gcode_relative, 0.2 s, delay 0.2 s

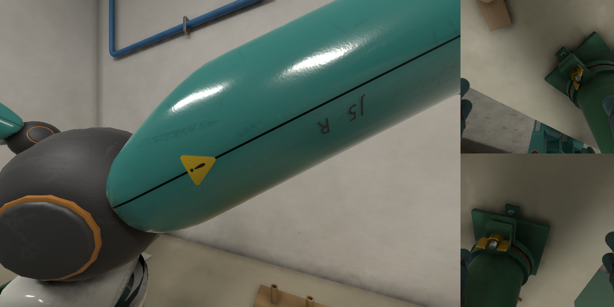R 256 206 110, 6 30 -95, -96 -23 -14, 126, tips 0 -76 146, 12 74 146, -12 74 146. L 282 446 155, -16 -23 -96, 62 -78 8, 126, tips 0 75 145, 12 -74 146, -12 -74 147. Base. Head 25 0. Camera 190 38 355, 91 42 0, 42 -91 0

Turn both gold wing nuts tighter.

T2 G91 G1 X-0.4 Y-9.7 Z-11.0 A0.1 B-0.1 C-0.4 S126.1
